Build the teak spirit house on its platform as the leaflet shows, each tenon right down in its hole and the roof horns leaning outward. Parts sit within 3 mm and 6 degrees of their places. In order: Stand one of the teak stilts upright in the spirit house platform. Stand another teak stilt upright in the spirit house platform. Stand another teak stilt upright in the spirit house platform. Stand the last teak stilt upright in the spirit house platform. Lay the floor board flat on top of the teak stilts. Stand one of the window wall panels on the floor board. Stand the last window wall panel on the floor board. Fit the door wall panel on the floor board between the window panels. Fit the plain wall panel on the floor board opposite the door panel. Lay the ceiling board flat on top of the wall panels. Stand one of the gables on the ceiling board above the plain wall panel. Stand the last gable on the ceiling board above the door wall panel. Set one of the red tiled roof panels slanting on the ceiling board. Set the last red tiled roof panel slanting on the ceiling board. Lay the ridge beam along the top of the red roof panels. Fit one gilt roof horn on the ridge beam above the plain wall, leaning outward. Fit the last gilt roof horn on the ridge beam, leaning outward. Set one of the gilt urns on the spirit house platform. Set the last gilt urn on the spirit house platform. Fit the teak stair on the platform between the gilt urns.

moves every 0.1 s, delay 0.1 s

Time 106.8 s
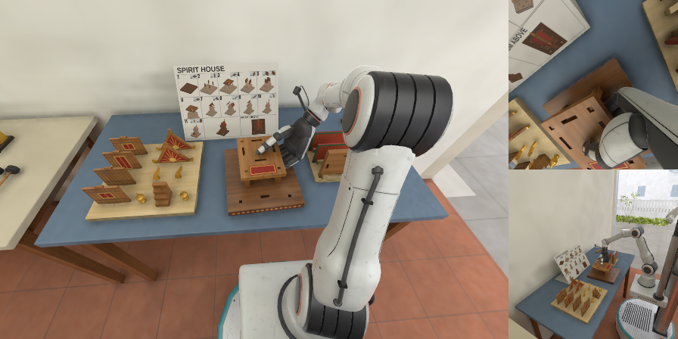C551 R509634377411519458516598511011t521549676i530581678m506582678r482582673l460583655e546541306 E496551

hold
Rt499516495i500490497
R500500498500499498500t500507498i500496499m500499499l500499500
Rt500499500i499500500m500501500r500501500l500501500
R499499499t500499500i500501500
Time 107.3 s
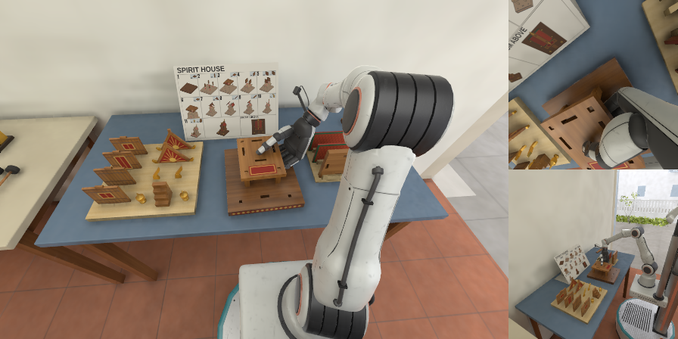C551 R509634377411520458517598511012t521549677i530582678m506582678r482582673l460583656e546541305 E496551

Rt500499500i500502500m500502500r500502500l500501500
Rt500499500i500502500m500503500r500503500l500502500
Rt500497500i500504500m500504500r500504500l500503500
Rt500490500i500509500m500510500r500510500l498513500
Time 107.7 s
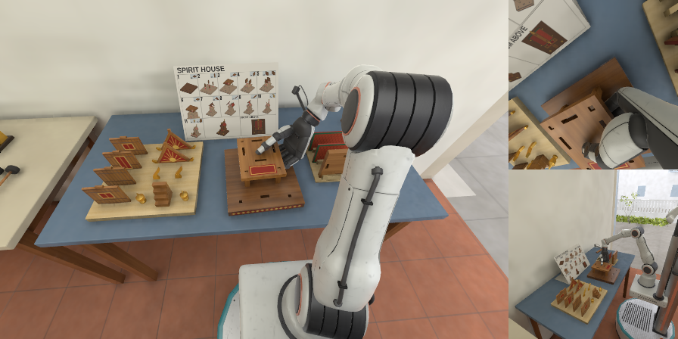C551 R509634377412520458517598511018t521546677i530585678m506586678r482586673l461586656e546541305 E496551

Rt501487500i500514500m500514500r500511500l500515500
Ri500512500m500512500r500512500
Rl501507499
Rm500505500
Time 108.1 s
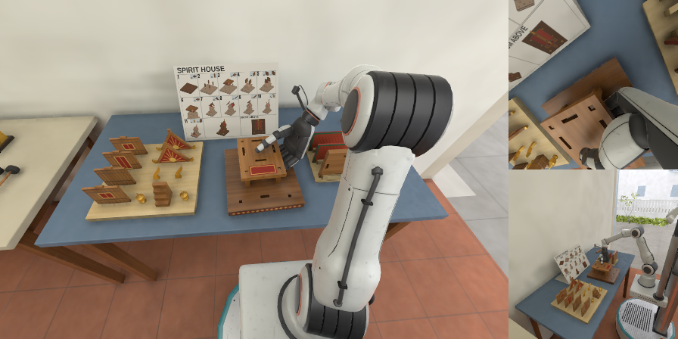C551 R509634377412521458518598511043t521533677i530599678m506597678r482600673l461602655e545541305 E496551

Rm499505500
Rm499506500
hold
Rm500507501
hold
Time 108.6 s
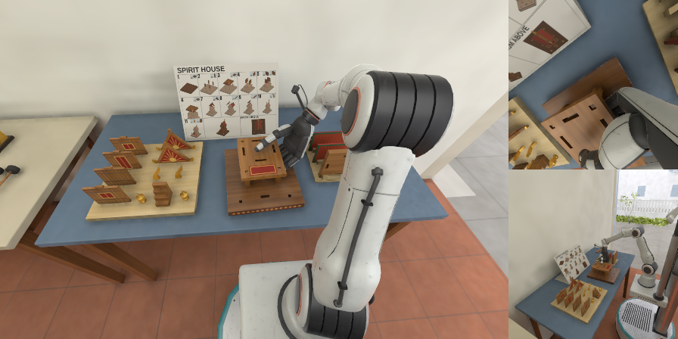C551 R509634377412521458518598511045t521533677i530600678m506599678r482600673l461604655e545541305 E496551

R502502499m500507501
hold
Rm499507501
R507502502501500498500
R513503505503500494500m499508501
R518504508505500491500m500507500
R520504509506500489500
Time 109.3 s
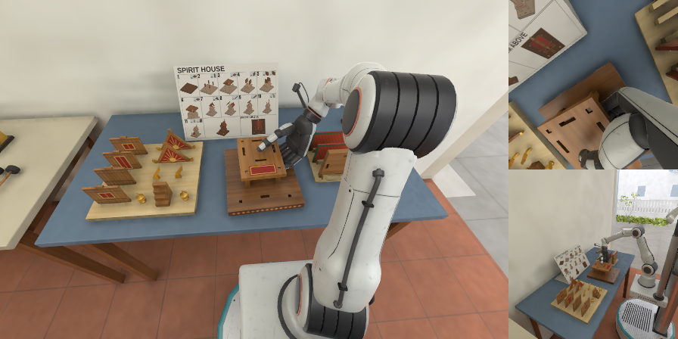C551 R513635379414530459526595515046t521533677i530600678m505601678r482600673l461604655e545540304 E496551

R519501508507500487500
R515498506507500486500
R512493506508501485500m500499500
R511491505508501483500m500495500
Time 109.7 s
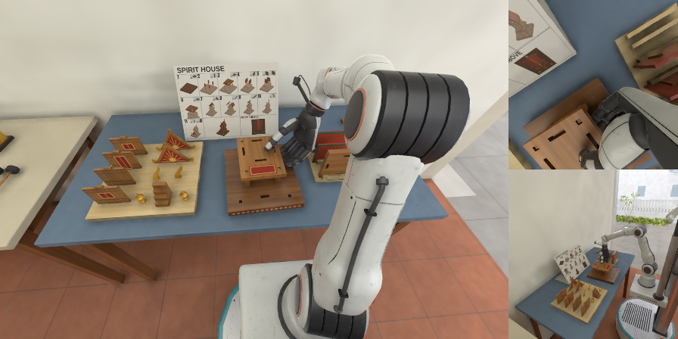C551 R521635383424554465548584525048t521533677i530600678m505605678r482601673l461604655e543537298 E496551

R509490504508500484500m500495500
R508490503507500486500
R507486503505500491500
R505480502m500499500
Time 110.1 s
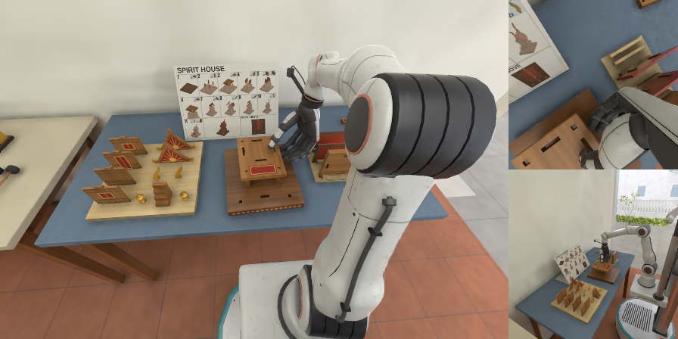C551 R525631385434569470562572532046t521533677i530600678m505601678r482601673l461604655e540534290 E496551

R504476501
R503474501
R492476497501498500500
R475480492502494501500
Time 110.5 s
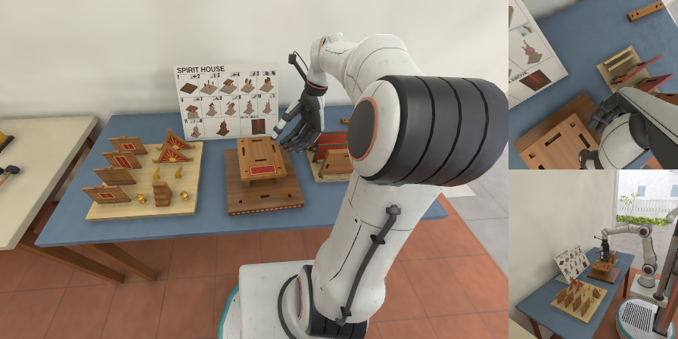C551 R523620385435570470561572534046t521533677i530600678m505600678r482601673l461604655e540533287 E496551

R460485487503491501500
R451491485504489501500
R446494483505488502500
R444495482505487502500
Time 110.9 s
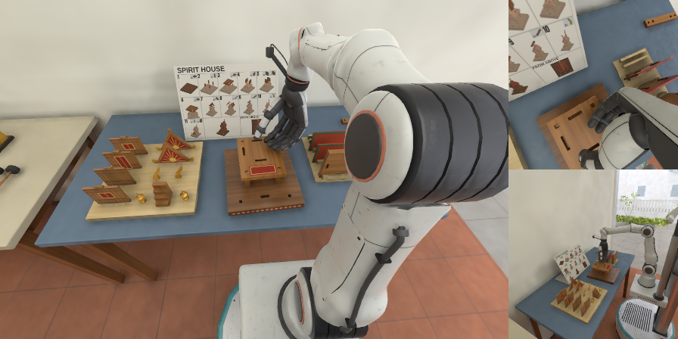C551 R505617379439571464555570546046t521533677i530600678m505600678r482601673l461604655e537532281 E496551

R446495482505486502500
R445495483506486502500
R444497482506486502500
R444498482506486503500
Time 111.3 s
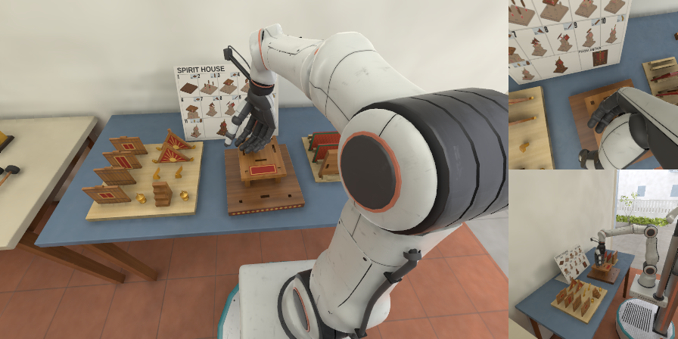C551 R477616370448574457540565564046t521533677i530600678m505600678r482601673l461604655e534531276 E496551

R444501482505488503500
R447505483505490502500
R458510486504492502500
R474513491502495502500
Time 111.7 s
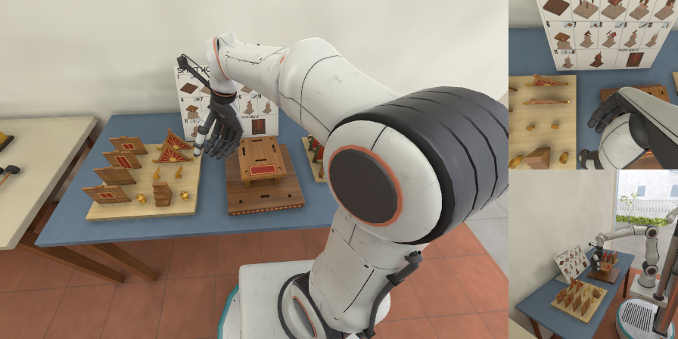C551 R458618365453576455529562573046t521533677i530600678m505600678r482601673l461604655e531531277 E496551

R488510496501498502500
R497505499
hold
hold
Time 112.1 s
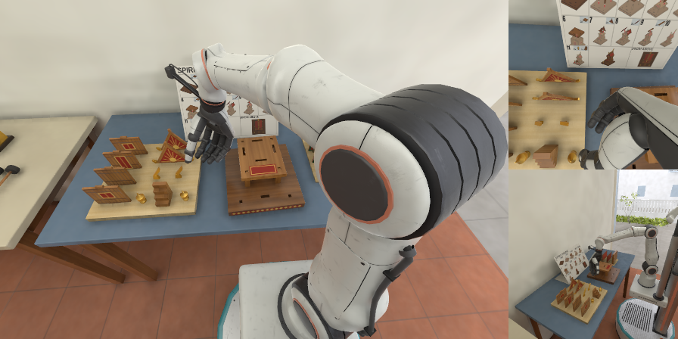C551 R455621364453576454527561574046t521533677i530600678m505600678r482601673l461604655e530531277 E496551

hold
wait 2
R502499500
hold
hold
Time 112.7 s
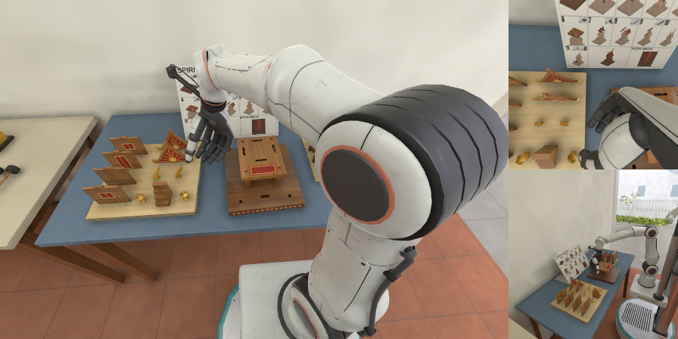C551 R455621364453576454527561574046t521533677i530600678m505600678r482601673l461604655e530531277 E496551

hold
Ri500501500
Rt500493501i501510502m500505500r500497499
Rt499477502i502524503m501519502r501477486l503487497
Rt500462501i503539500m502530503r502462462l507466482
Rt500462498i503536497m503534501r503463437l510453452
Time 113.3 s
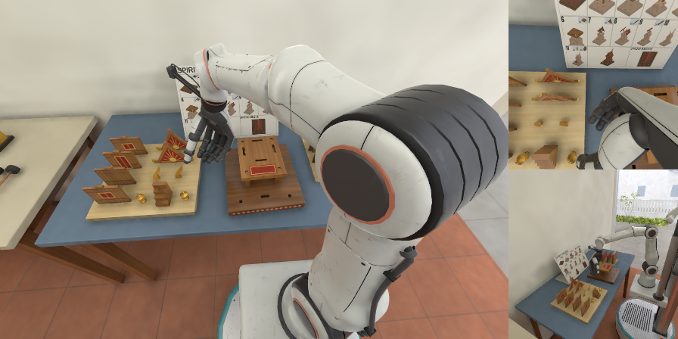C551 R455621364453576454527561574092t521509679i532626681m506619680r484575655l465586649e530531277 E496551

Rt501475496i502522496m503529498r502483443l505468441
Ri501509498m502518497r501498467l501489454
Rr501500487l500501479
Rm500503499r500499494
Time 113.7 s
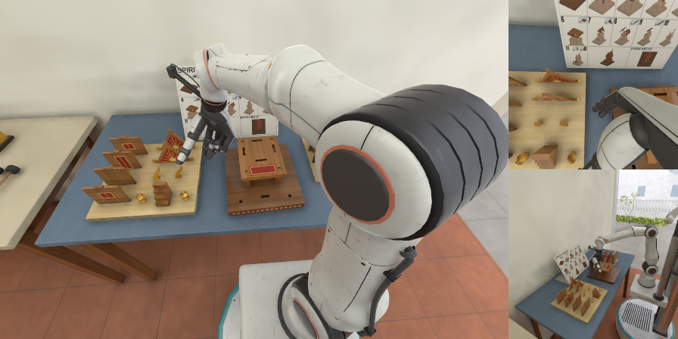C551 R455621364453576454527561574137t522485675i534648677m509649678r486557596l469555587e530531277 E496551

R498499498501499500500t500508501i500497501m500497500l501501497
R487498495502498499500t500513502i500492501m500490500
R475496491504496497500t500515501i500488500m500488500
R465496487507495496500t500512500i500492499m500488500
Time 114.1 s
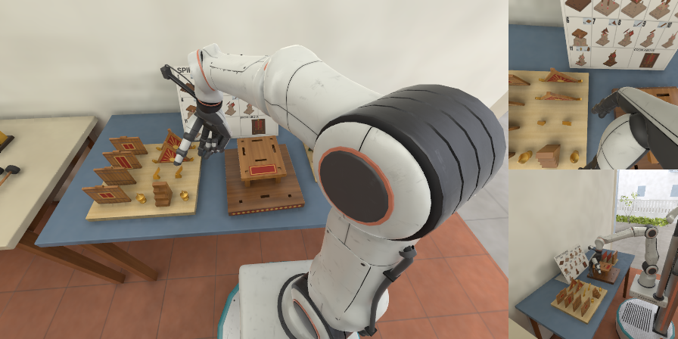C551 R450620362456578455526559577120t522498677i533637680m509640678r486557594l470556585e529531278 E496551

R460495485509493495500t500509500m500488500
R458494485510492495500t499511500i500495499m500488500
R457495485511492494500t500512500i500489500m500488500
R458495484512491494500t500510500i500488500m500488500
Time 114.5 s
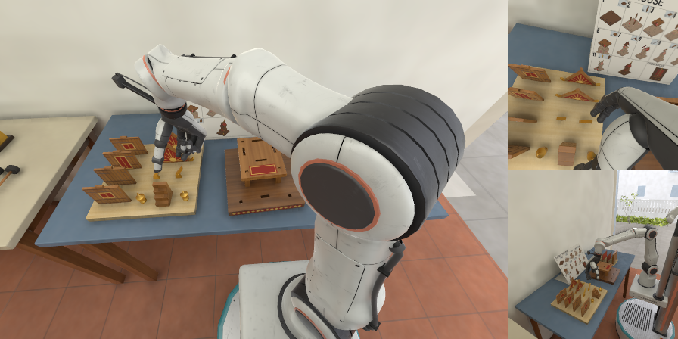C551 R432619356469588463521544587094t521512677i533628678m509624678r486557594l470556585e523532278 E496551

R458495484512491494500t500509500i500488500m500488500
R457495484512491494500t500508500i500488500m500488500
R457496484512490494500t500508500i500488500m500488500
R457495483512490494500t500508500i500488500m500488500
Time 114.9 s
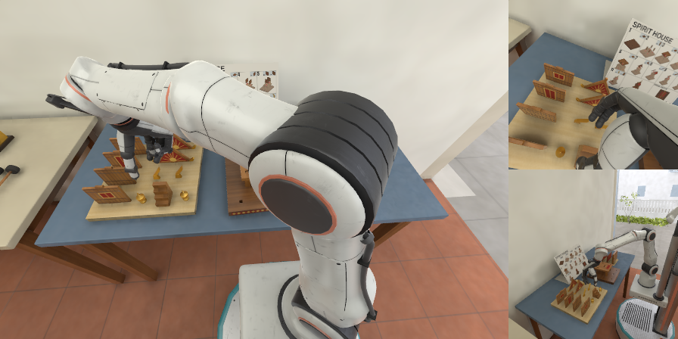C551 R411618350485597479510523597064t521524677i533611678m509606678r486557594l470556585e513535279 E496551

R458496483511491495500t500509500i500488500m500488500
R457497484510491495500t500510500i500488500m500495500
R458498484510492495500t500510500i500495500m500495500
R459498484509493495500t500504500i500495500m500497500
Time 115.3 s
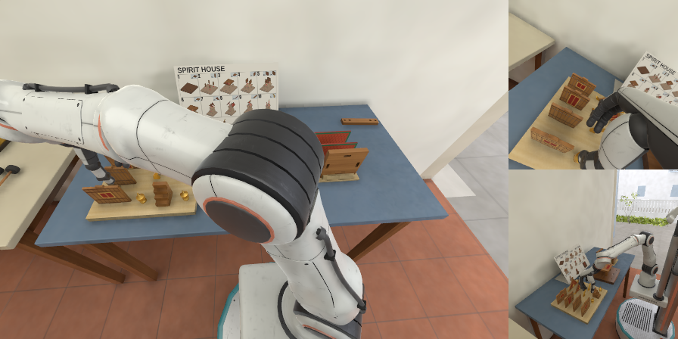C551 R393616344496600493499507600041t521535677i533599678m509597678r486557594l470556585e500540279 E496551

R463501486508493496500i500499500m500499500
R475508491505495498500t500505498i500495499m500497499r500501499l500500499
R487511495503497499500t500501500i500499500m500499500r500501500l501500500
R496507499t500505499i500498500m500497499r500500499l500500499
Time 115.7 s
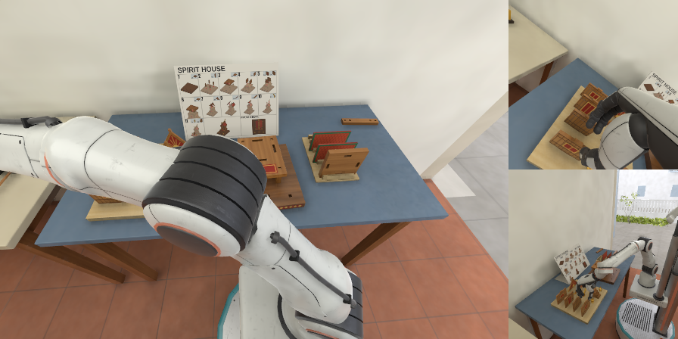C551 R383620341501600500493500600036t521538676i533595678m509595678r486557593l470556584e490546278 E496551

R500501500t500508499i500497500m500496499r500500496l501500496
Rt500499500i501500500m500501500r500500501l500500501
R501499500500500501500t500497501i500501500
Rt500495501l500500502
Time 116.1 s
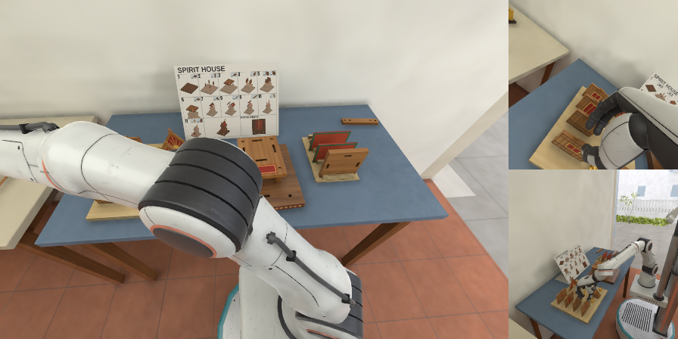C551 R383620341500600500493500600034t521539676i534595678m509594677r486557593l470556584e490546278 E496551

hold
R501502499t500503500i500497500m500497500
R501509498t500505499i500499500m500499500r500500499
R501518498t500501500r501500500l501500500
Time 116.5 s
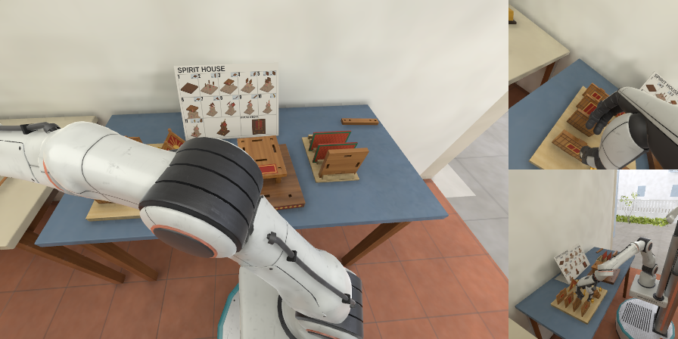C551 R383623340500600500493500600031t522542676i533593678m509593678r486557593l469556584e490546278 E496551

R501524499500500501500t500502500i500499500m500499500r501500500
R501525499t500507498i500496499m500496499r500500498l501500498
R501521499t500501500i500498500m500498500r499500500l500499500
R501514499t500504500i500498500m500499500r499500499l500500499
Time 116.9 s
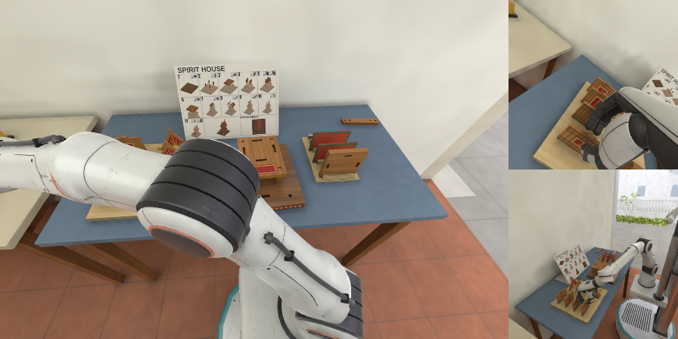C551 R383632340499600500493500600024t522545675i533591677m509591677r486557592l470556583e489547278 E496551

R501506500t500495501i500502501m500501501r500500501l500500501
R501501500t500497501i500501501
Ri500501500r500500501
hold
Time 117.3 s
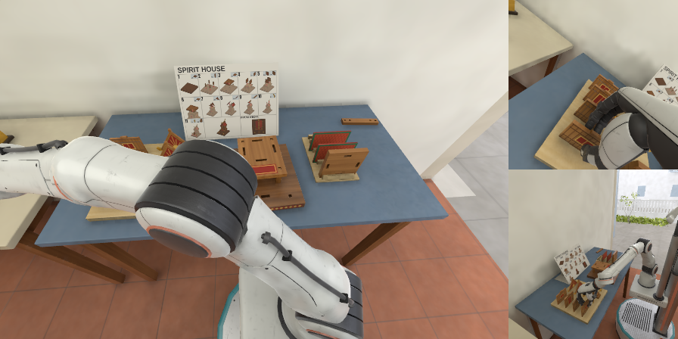C551 R383634340499600500493500600029t521541677i533592678m509592678r486557594l470556584e488547278 E496551

Rt500504500i500495500m500496500
Rt500506500m500495500
Rt500506500i500495500m500495500
Rt500505500i500494500m500495500
Rt500505500i500494500m500495500
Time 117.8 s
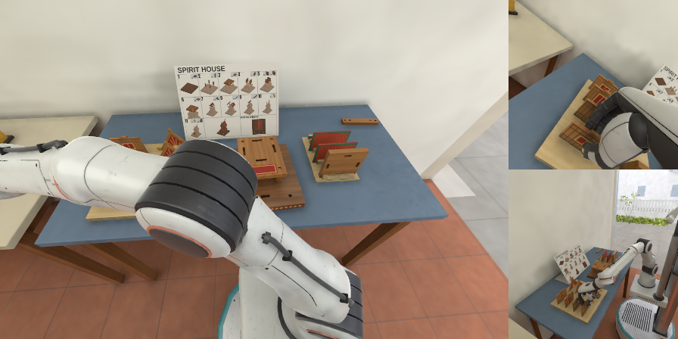C551 R383634340499600500493500600015t522549677i534584679m509585678r486557594l470556584e488547278 E496551

Rt500505500i500494500m500495500
Rt500505500i500494500m500495500
Rt500505500i500494500m500495500
Rt500501500i500498500m500494500
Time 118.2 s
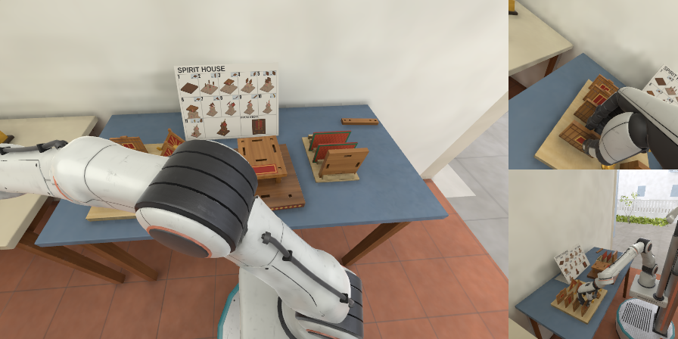C551 R383634340499600500493500600006t522553677i534579679m509580678r486557594l470556584e488547278 E496551

Rt500503499i500497499m500499499
Rt500509497i499495498m500498498r500500499l500500499
Rt501516495i499492497m499496497r500500496l501500496
Rt501518494i498491497m499493497
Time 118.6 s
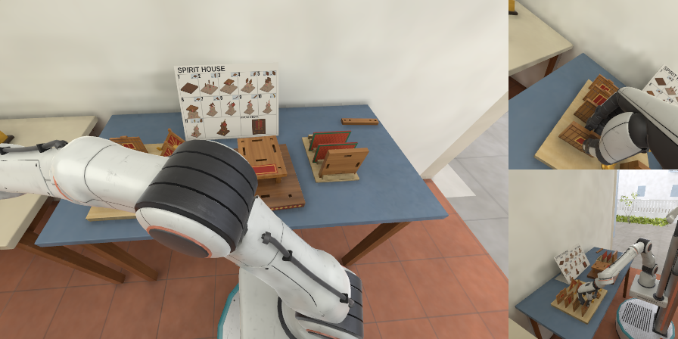C551 R383634340499600500493500600004t521554677i534578679m509579678r486557591l470556582e488547278 E496551

Rr500500496l501501496
Rt502516495r500500496l501501496
Rr500500496
Rr500501496l500501497
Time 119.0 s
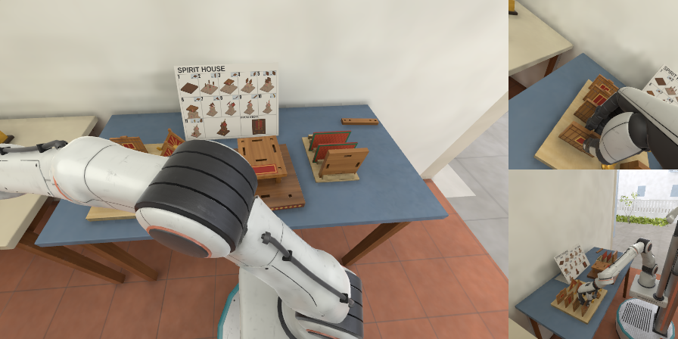C551 R383634340499600500493500600003t521554677i534578679m509579678r486557586l470557578e488547278 E496551

R501497500r500501496l500501497
R501490500
R501483499r499501497l500501497
R501478499
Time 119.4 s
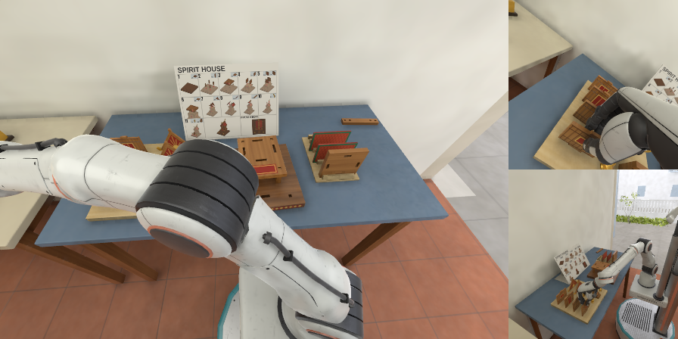C551 R383630340499600500493500600003t521554677i534578679m509579678r486558582l470558574e489546278 E496551

R501480499r499502498l500501498
R501487500
hold
Rr500502499
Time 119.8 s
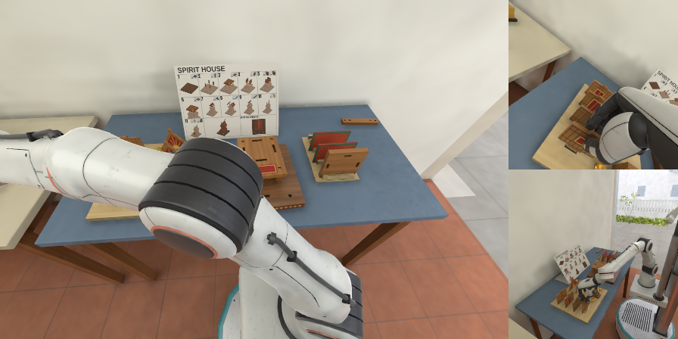C551 R383625340499600500493500600003t521554677i534578679m509579678r486559580l469559573e490546278 E496551

hold
R502495500
R506483501500497500500
R514471504500493500500
R529466509500490500500
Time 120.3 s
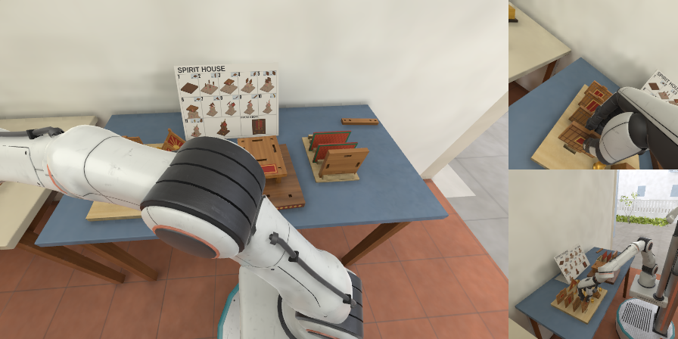C551 R385621341499600500490500599003t521554677i534578679m509579678r486561580l469559572e494543277 E496551

R544467514500487500500
R555475516500484501500
R560482518500482501500
R559489518500482500500
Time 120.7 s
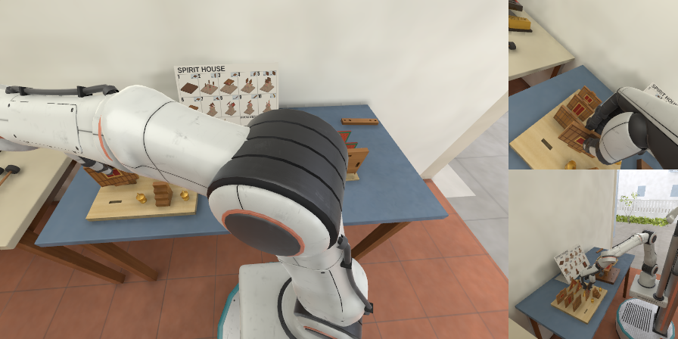C551 R407608348499600500465499594003t521554677i534578679m509579678r486561580l469559572e518533273 E496551

R556492517500482500500
R554495516500483500500
R549495514500484500500
R544496513500485500500
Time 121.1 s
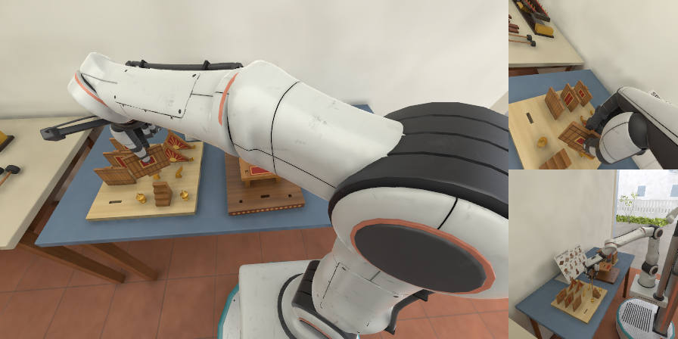C551 R428606354498600500444499583003t521554677i534578679m509579678r486561580l469559572e535530266 E496551

R542496513500485499500
R540497512499486499500
R541497512499486500500
R541496513500485500500
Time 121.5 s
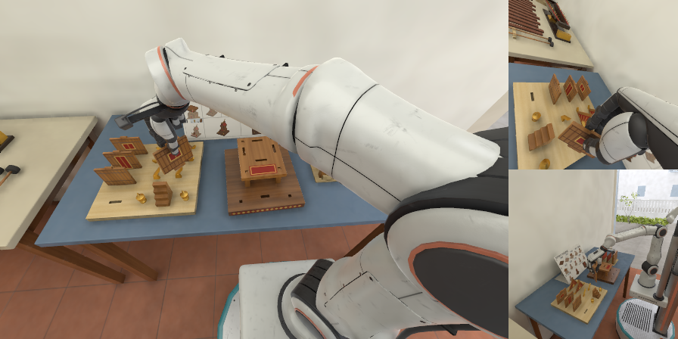C551 R448605360498600500425499566003t521554677i534578679m509579678r486561580l469559572e540530261 E496551

R543496513500484500500
R545496513500484500500
R547496514500483499500
R551496516499482499500
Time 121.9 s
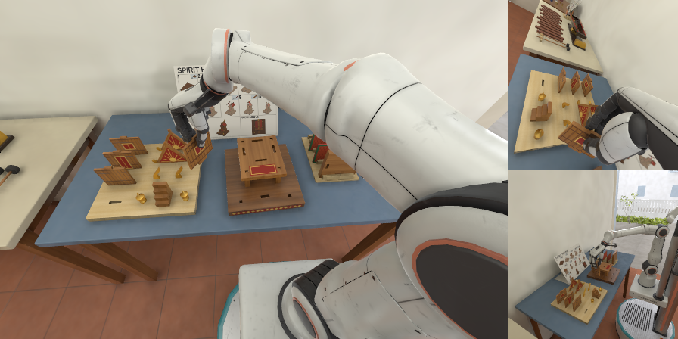C551 R467603366498600501411498546003t521554677i534578679m509579678r486561580l469559572e540530260 E496551

R554497517499481499500
R557497518499481499500
R558497518499482498500
R559497518499483498500
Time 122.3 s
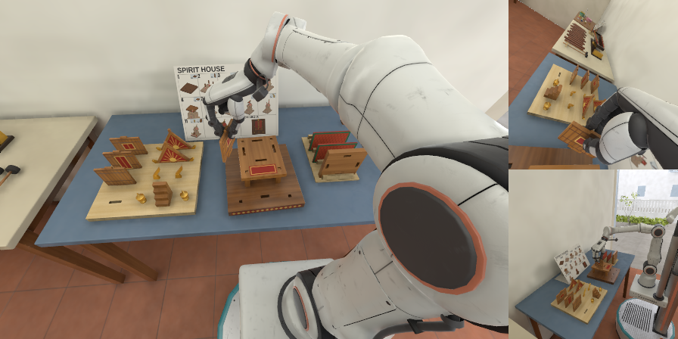C551 R488602372497600501403497523003t521554677i534578679m509579678r486561580l469559572e538530268 E496551

R559497518498483498500
R559498518498485498500
R553503517498487498500
R535511511498491498500t503516495i498490497
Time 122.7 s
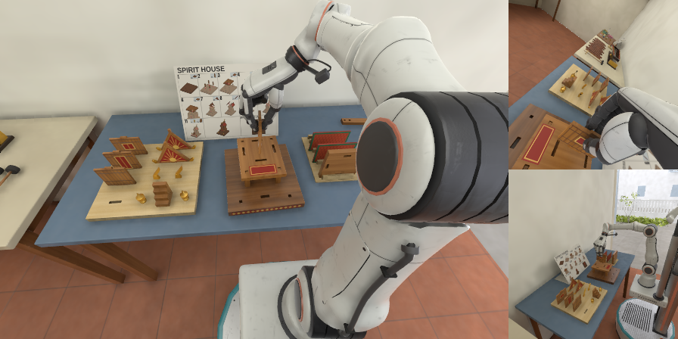C551 R515601380497600501400497497003t521554677i534578679m509579678r486561580l469559572e540532283 E496551

R518516505498495497500
R507511501
hold
hold
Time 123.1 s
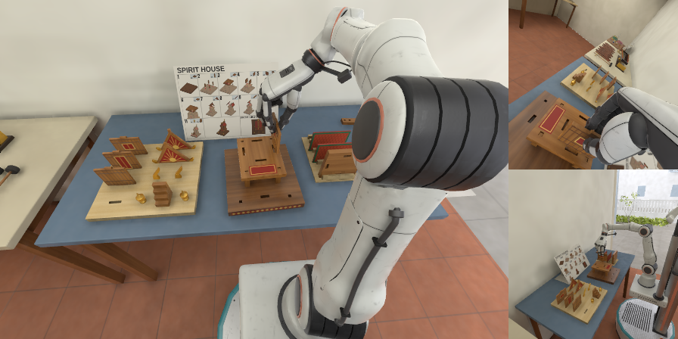C551 R520606382498600499400498493003t521554677i534577679m509579678r486561580l469559572e541533288 E496551

hold
hold
hold
R500500498
hold
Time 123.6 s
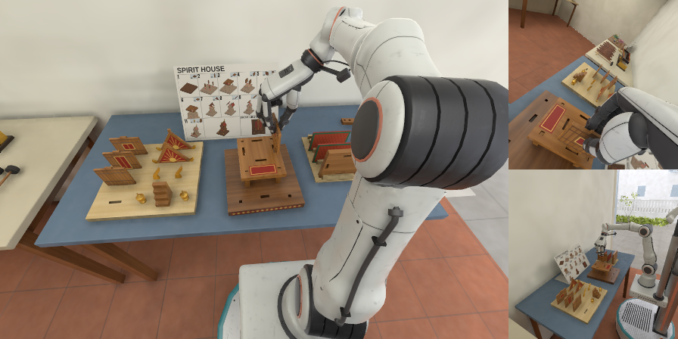C551 R520606382499600499400499493003t521554677i534577679m509579678r486561580l469559572e541533288 E496551

hold
hold
R501500500500500501500
R501503501500501502500
R501505501499501502500
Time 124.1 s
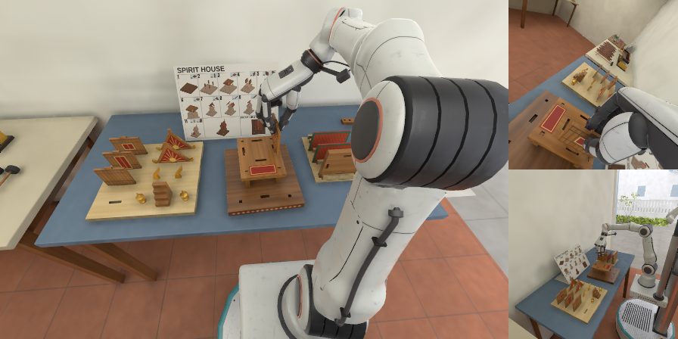C551 R520606382498600499400498494003t521554677i534577679m509579678r486561580l469559572e541533288 E496551

R501505500499501501500
R501504500
R500504500500501501500
R500505500
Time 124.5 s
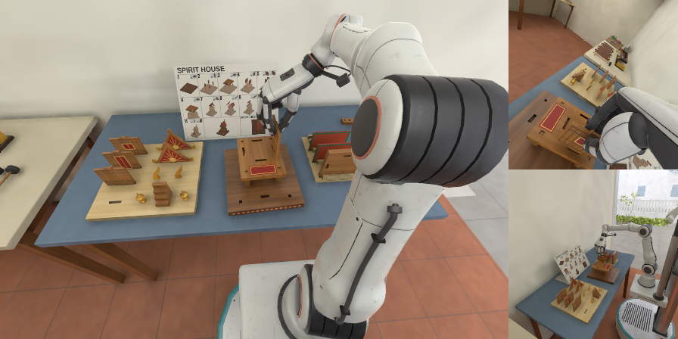C551 R520609382497600498400497495003t521554677i534577679m509579678r486561580l469559572e541534289 E496551

R501505499
R501505499
R500505499
R500504499
